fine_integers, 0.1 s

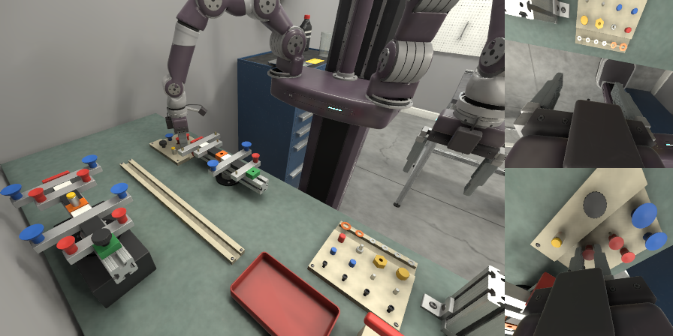R 431 -374 27, 0 0 -100, -50 -87 0, 22. L 320 370 219, 0 1 -100, 0 -100 -1, 94. Base. Camera 837 317 501, -61 -51 -61, -66 75 3
43122,-37387,2679,30352,-8095,-51,2187,32012,36981,21909,-31343,9,-26,9400,0,0,0

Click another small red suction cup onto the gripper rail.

43178,-37220,4476,30354,-8094,1,22,32028,36975,21910,-31351,9,-20,9400,5,1,1
